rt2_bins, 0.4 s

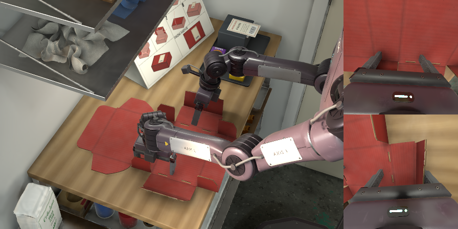R 488 -168 860, 16 16 -97, 0 -99 -16, 100. L 560 73 835, 0 0 -100, -100 0 0, 105. Base. Camera 206 915 2135, 22 -62 -76, -94 -33 0

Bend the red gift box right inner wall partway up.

0 128 132 113 107 129 129 24 128 128 128 128 128 128 11 128 128 128
